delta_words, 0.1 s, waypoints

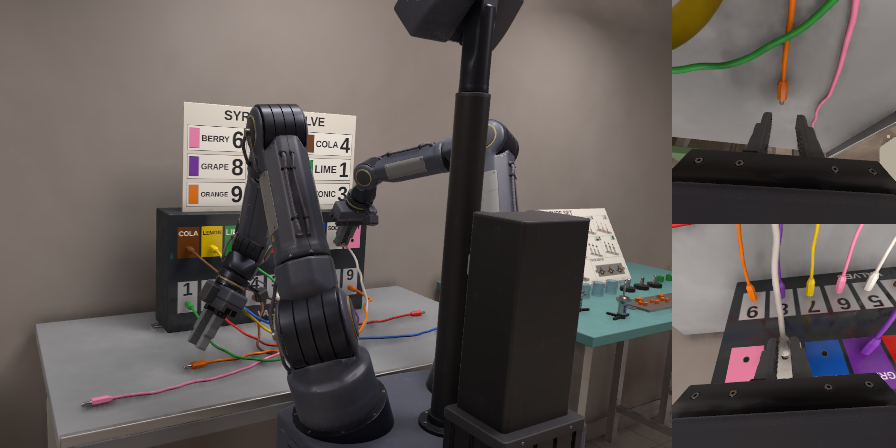R 30 262 1501, -27 85 45, -86 0 -51, 14. L -259 414 1106, -42 85 -33, 61 -1 -79, 29. Base. Camera 475, 1 14 99, 100 -5 0

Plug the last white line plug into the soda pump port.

R left 2 away 4 tipaway 0 close 14 L right 0 cw 1 B500500500
